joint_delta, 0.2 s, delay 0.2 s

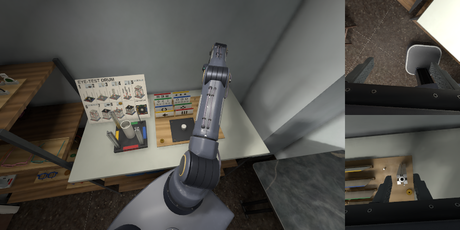R joints 49 49 -18 31 7 76 -25, 419 -745 1035, 13 -9 -99, -56 -83 0, 41. L joints 5 9 -1 90 -20 79 -2, 423 330 1174, 0 0 -100, 0 -100 0, 110. Torso joints 594. Base. Head -42 52. Camera 28 -52 1601, 46 -41 -79, -67 -74 0

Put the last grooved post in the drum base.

R498499500509499492501500 B500500500
